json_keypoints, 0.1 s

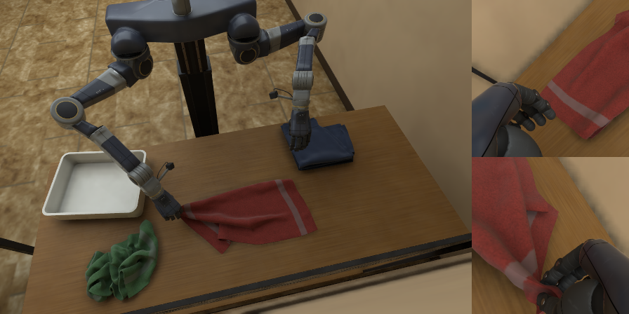R 554 -171 72, 0 0 -100, 82 57 0, 0, tips 18 44 123, 22 59 127, 4 52 125, -13 47 122, -28 49 110. L 416 337 243, 0 0 -100, -98 18 0, 57, tips 15 -11 125, 21 -83 126, 4 -83 125, -13 -84 122, -28 -85 109. Base. Camera 930 20 1079, -50 8 -86, 19 98 -1
{"right": {"points": [555.0, -171.2, 192.2, 546.3, -176.9, 72.2, 562.6, -165.4, 72.2], "thumb": [18.2, 43.8, 122.9], "index": [22.5, 59.3, 127.1], "middle": [3.7, 52.4, 125.3], "ring": [-12.5, 47.0, 122.0], "little": [-27.6, 48.9, 109.5]}, "left": {"points": [416.3, 337.2, 362.5, 377.8, 344.4, 242.6, 453.9, 330.4, 242.4], "thumb": [15.1, -10.8, 124.5], "index": [21.1, -83.1, 125.7], "middle": [4.2, -83.3, 125.3], "ring": [-12.6, -83.6, 121.8], "little": [-27.7, -85.4, 109.4]}, "base": [0.0, 0.0, 0.000]}

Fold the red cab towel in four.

{"right": {"points": [556.6, -167.9, 191.6, 547.7, -173.7, 71.7, 564.0, -162.0, 71.6], "thumb": [17.0, 58.7, 116.7], "index": [20.2, 41.7, 120.8], "middle": [4.3, 46.5, 121.8], "ring": [-12.6, 47.4, 122.0], "little": [-27.7, 49.3, 109.5]}, "left": {"points": [416.3, 337.8, 362.3, 377.8, 344.9, 242.5, 454.1, 330.8, 242.2], "thumb": [15.2, -10.5, 124.5], "index": [21.1, -83.7, 124.9], "ring": [-12.7, -83.5, 121.8]}, "base": [1.0, 1.7, -0.007]}
